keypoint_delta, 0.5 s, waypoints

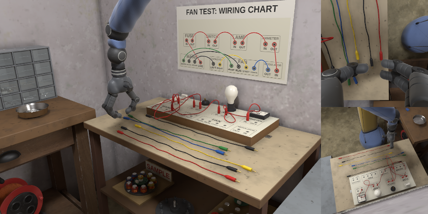R -181 413 1142, -1 100 9, -80 5 -60, 28, tips 0 -26 159, 15 25 160, -15 25 160. Base. Camera 496, -1 32 95, 100 4 0

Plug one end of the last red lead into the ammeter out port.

R488534475495497518499501501t500500500i500500500m500500500 B500500500
